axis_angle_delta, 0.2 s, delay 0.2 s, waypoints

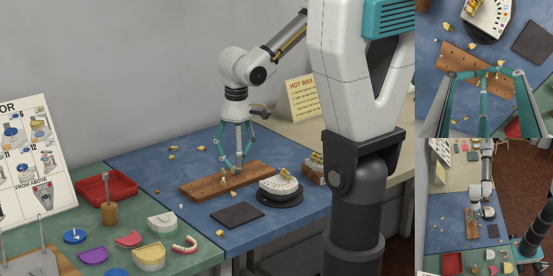R 500 -90 53, 0 0 -100, 0 100 0, 6, tips 0 -2 198, 12 5 199, -11 5 199. Base. Camera -753 878 869, 74 -52 -42, -58 -82 -1

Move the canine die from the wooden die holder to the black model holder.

position: -1.6 -0.9 3.4; rotation: 0.00 -0.03 -1.00 16.5; gripper: 0.0; thumb: 0.0 0.2 0.0; index: -1.1 -0.3 -0.4; middle: 1.1 -0.3 -0.4
